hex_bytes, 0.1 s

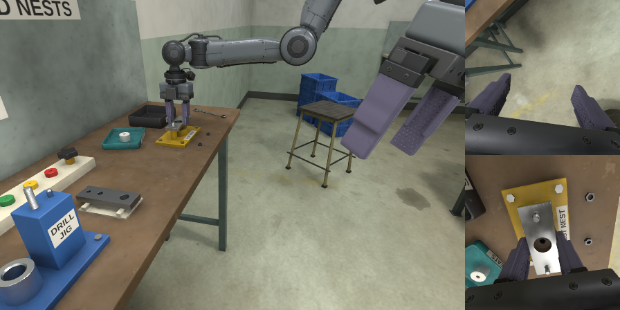R -172 304 830, -1 100 -4, 98 0 -21, 42. L 167 114 260, -30 95 8, 83 21 52, 94. Camera 364, 1 46 89, 100 -2 0

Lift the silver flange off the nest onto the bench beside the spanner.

80B8027FF800800800A96800800800800800800000
